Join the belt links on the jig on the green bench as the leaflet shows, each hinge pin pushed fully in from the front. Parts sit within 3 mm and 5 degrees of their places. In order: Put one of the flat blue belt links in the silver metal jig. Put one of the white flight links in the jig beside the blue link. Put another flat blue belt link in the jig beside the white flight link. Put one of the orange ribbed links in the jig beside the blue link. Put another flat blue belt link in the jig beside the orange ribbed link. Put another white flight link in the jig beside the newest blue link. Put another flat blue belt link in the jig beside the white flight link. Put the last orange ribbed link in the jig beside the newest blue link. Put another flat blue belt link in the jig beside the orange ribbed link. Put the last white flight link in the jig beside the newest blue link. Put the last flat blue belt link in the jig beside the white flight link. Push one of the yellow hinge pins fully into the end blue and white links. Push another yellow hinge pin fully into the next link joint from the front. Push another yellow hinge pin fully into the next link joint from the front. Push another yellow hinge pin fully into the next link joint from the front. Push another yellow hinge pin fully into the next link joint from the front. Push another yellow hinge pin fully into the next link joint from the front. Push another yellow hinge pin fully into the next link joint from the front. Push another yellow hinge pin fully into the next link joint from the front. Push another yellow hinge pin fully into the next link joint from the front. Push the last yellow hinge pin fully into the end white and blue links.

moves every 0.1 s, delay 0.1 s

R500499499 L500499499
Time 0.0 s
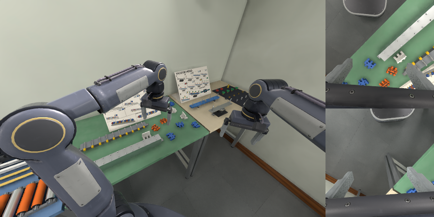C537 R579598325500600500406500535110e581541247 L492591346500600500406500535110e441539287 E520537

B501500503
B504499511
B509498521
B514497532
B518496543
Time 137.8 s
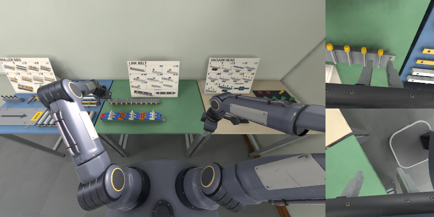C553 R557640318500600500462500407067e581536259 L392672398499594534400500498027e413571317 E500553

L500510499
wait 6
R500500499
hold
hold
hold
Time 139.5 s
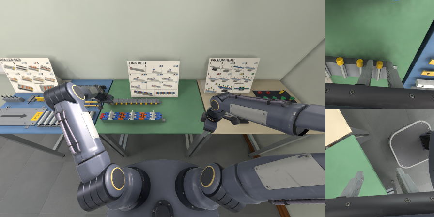C553 R557640318500600500462500407067e581536260 L392680397500594534400500500027e411576319 E500553

L500503499
hold
hold
L500499499500500500473
hold
hold
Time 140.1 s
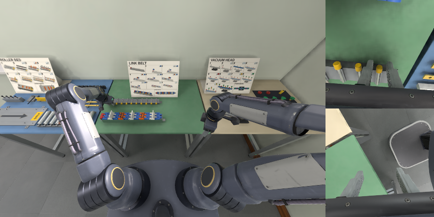C553 R557640318500600500462500407067e581536259 L392681398500594534400500500026e411577319 E500553

hold
hold
hold
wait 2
L500490499
L501479498
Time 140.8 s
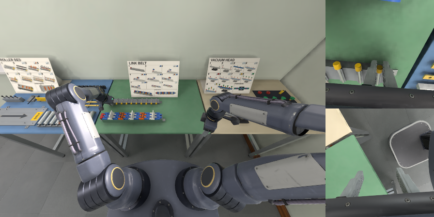C553 R557640318500600500462500407067e581536259 L392681397500594534400500500012e411576319 E500553

L502467491
L503460481
L505461467
L507471455
L509482447
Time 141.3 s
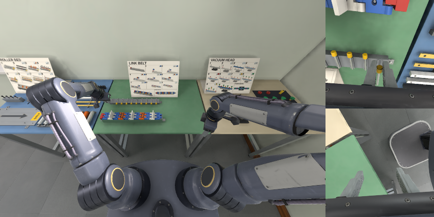C553 R557640318500600500462500407067e581536260 L393664387500594534400500500012e412558306 E500553

L509490443
L509497442
L509500442
L509501441
L509502441
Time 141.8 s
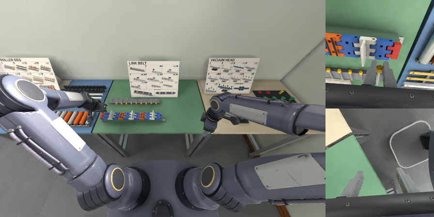C553 R557640319500600500462500407067e581536260 L398660358500594534400500500012e412545286 E500553

L509507443
L508514450
L505522467
L503527487
L501521502
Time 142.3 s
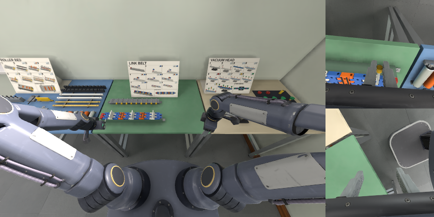C553 R557640319500600500462500407067e581536260 L401668334500594534400500500012e408544280 E500553

L500511510
L500503508500499500500
hold
hold
hold
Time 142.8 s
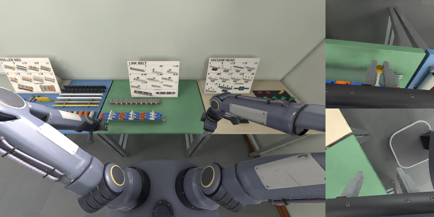C553 R557640319500600500462500407067e581536260 L401673337500594534400500499012e407547284 E500553

hold
L500499502
L500499504
L500499505
L500499505
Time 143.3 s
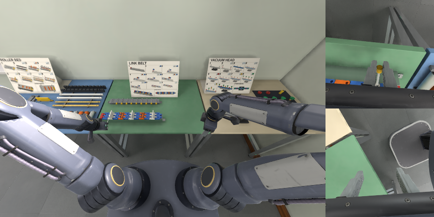C553 R557640319500600500462500407067e581536260 L401673338500594534400500499012e407547285 E500553

L501499505
L501499505
L500500505
L500500505
L500499505
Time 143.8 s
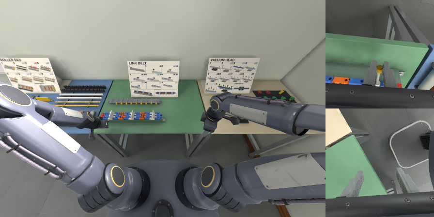C553 R557640319500600500462500407067e581536260 L401673342500594534400500499012e408548287 E500553

L500499504
L500499504
L500499505
L500499505
L501499505
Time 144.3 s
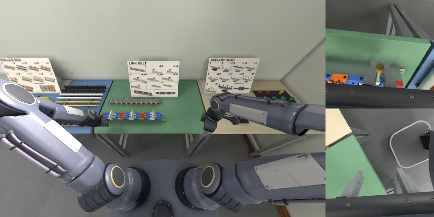C553 R557640319500600500462500407067e581536260 L401673345500594534400500499012e409548289 E500553

L501499505
L500499505
L500499505
L500499505
L500499505
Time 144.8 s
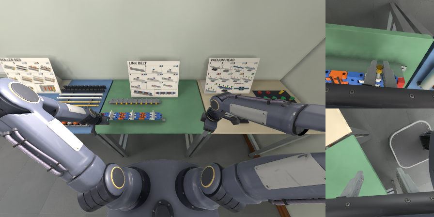C553 R557640319500600500462500407067e581536260 L401672348500594534400500499012e409549291 E500553

L501500504
L501500505
L500499505
L500499504
L500499504
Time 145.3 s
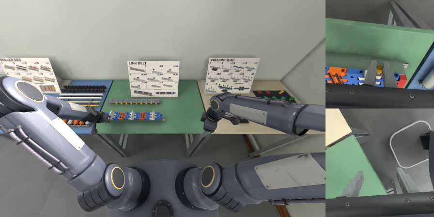C553 R557640319500600500462500407067e581536260 L401673351500594534400500499012e410549293 E500553

L500499505
L500499505
L501499503
hold
hold
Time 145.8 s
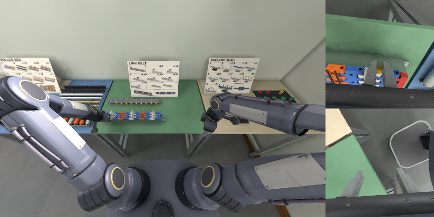C553 R557640319500600500462500407067e581536260 L401673353500594533400500499012e410550294 E500553

L500499499500500500500
hold
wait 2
L500499499500500500514
hold
hold
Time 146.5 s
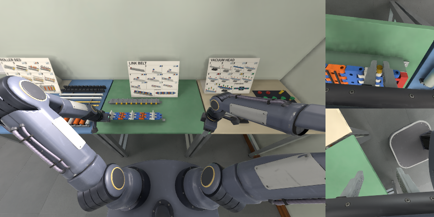C553 R557640319500600500462500407067e581536260 L401673352500594533400500499015e410550294 E500553

hold
L501500499
hold
L501498498
L500491495501500500500
L500483491
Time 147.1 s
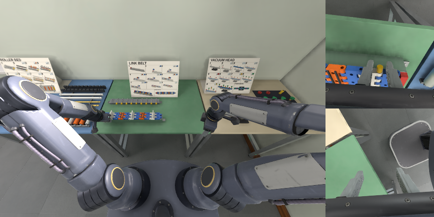C553 R557640319500600500462500407067e581536260 L401671352500594534400500499026e411549292 E500553

L501472488
L501463493
L502459510
L501462531500501500500
L501475548
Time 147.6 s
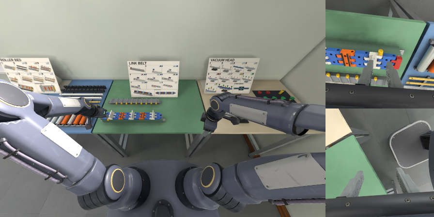C553 R557640319500600500462500407067e581536260 L402653355500594534400500499026e416541283 E500553

L501491556500501500500
L501504559
L501513556
L501523554501501500500
L501531547
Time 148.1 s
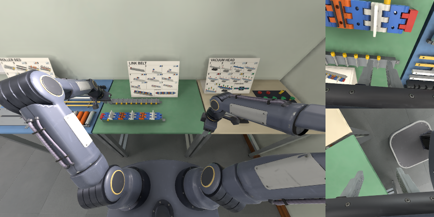C553 R557640319500600500462500407067e581536260 L402656386501594534400500501026e418554305 E500553

L500538536
L500539524
L500533512
L500522504
L499510500
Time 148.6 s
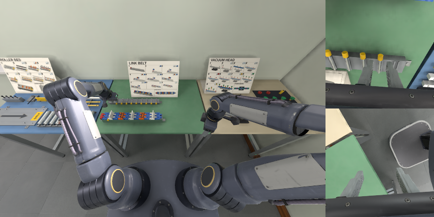C553 R557640318500600500462500407067e581536259 L403674397501594534400500501026e417569318 E500553

L500502499
hold
hold
L500502499
L500506498
L499510498500499500500
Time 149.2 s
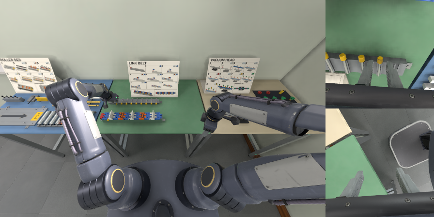C553 R557640318500600500462500407067e581536260 L402675398501594534400500501026e417570319 E500553

L499512499
L500510499
L500508499
hold
L500500499
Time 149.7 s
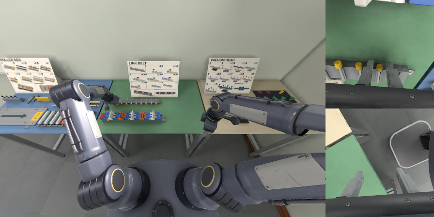C553 R557640318500600500462500407067e581536259 L402681397500594534400500500026e416573321 E500553

hold
L500499499500500500474
L500499499
hold
hold
hold
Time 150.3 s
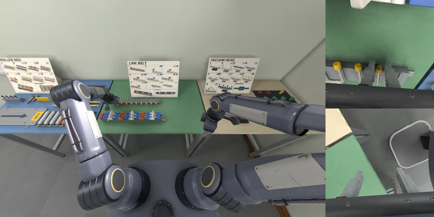C553 R557640318500600500462500407067e581536260 L402681397500594534400500500012e416573321 E500553

hold
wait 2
L500491499
L500480498
L501467494
L502459487
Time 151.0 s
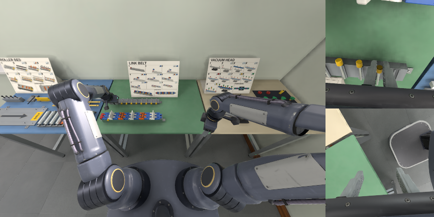C553 R557640318500600500462500407067e581536259 L402675397500594534400500500012e417568317 E500553

L504459475
L506464462
L507476453
L507486448
L507493446
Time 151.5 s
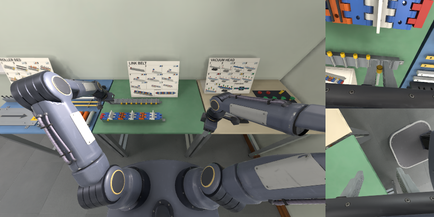C553 R557640318500600500462500407067e581536260 L404658379500594535400500500012e418550300 E500553

L507497444
L507499444499499500500
L508500444
L508501445
L507504446
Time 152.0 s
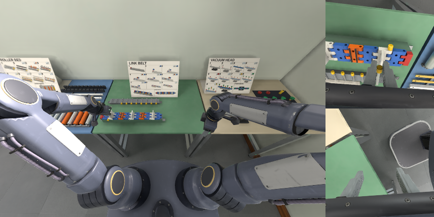C553 R557640319500600500462500407067e581536260 L408657350500594534400500499012e418540280 E500553

L506515452
L505527464
L503532484
L500528504
L500519513
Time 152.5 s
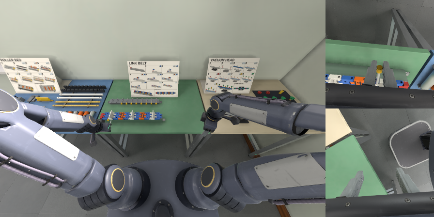C553 R557640319500600500462500407067e581536260 L410668332500594534400500499012e413543283 E500553

L500510513
L501502507
L500499502
hold
hold
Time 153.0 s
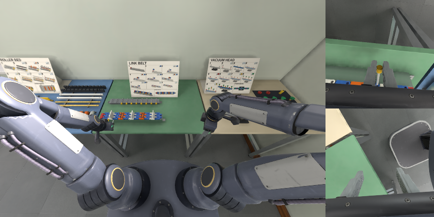C553 R557640319500600500462500407067e581536260 L410672337500594534400500499012e413545287 E500553

hold
L500500500
L500500502
L500499504
L500499505
L500499505
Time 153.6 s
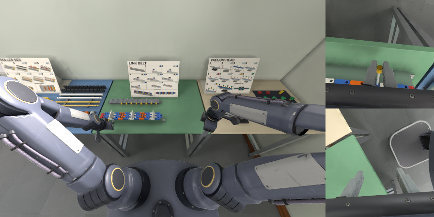C553 R557640319500600500462500407067e581536260 L410673339500594534400500499012e413545288 E500553

L500499505
L500499505
L500500505
L500499505
L500499505
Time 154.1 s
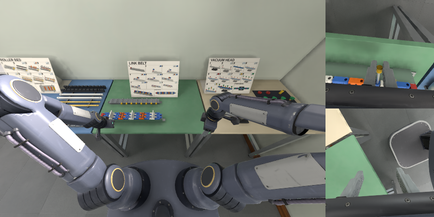C553 R557640319500600500462500407067e581536260 L410672342500594534400500499012e413546290 E500553

L501499504
L501500504
L500500505
L500499505
L500499505
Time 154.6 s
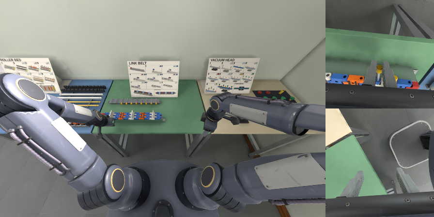C553 R557640319500600500462500407067e581536260 L411673345500594534400500499012e414547292 E500553

L500499505
L500499505
L500499505
L500499505
L501499504
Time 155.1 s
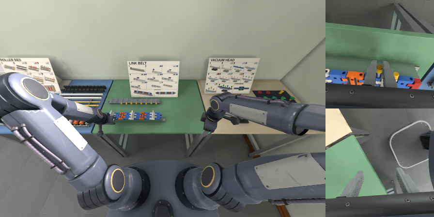C553 R557640319500600500462500407067e581536260 L410672348500594534400500499012e415547294 E500553

L501499505
L500500505
L500500505
L500499505
L500499505
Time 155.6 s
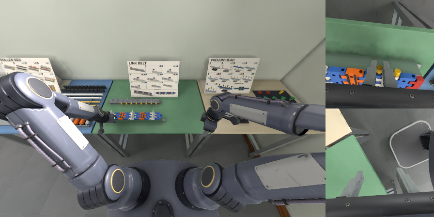C553 R557640319500600500462500407067e581536260 L411673351500594534400500499012e415548295 E500553

L500499504
hold
L500499501
hold
hold
L500499499500500500500
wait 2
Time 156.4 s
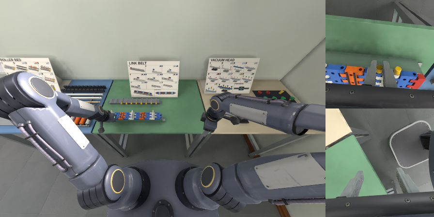C553 R557640319500600500462500407067e581536260 L411673352500594533400500499012e416548296 E500553

hold
L500500499500500500514
hold
hold
hold
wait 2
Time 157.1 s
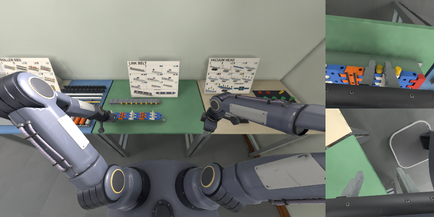C553 R557640319500600500462500407067e581536260 L410673352500594533400500500026e415548296 E500553

L501497498
L501491495501500500500
L501483492
L501473488
L501466494
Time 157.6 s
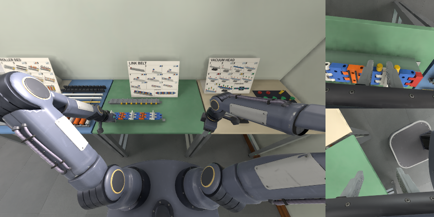C553 R557640319500600500462500407067e581536260 L411668350500594534400500500026e417544289 E500553

L501462511
L502467532500501500500
L502482547
L502497554
L502506557
